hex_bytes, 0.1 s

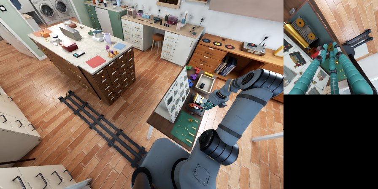R 544 732 363, 0 100 0, 90 -1 -43, 24. Base. Camera 821, 0 82 57, 100 0 0

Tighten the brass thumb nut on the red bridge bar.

8008008007FE80263AB26800800800
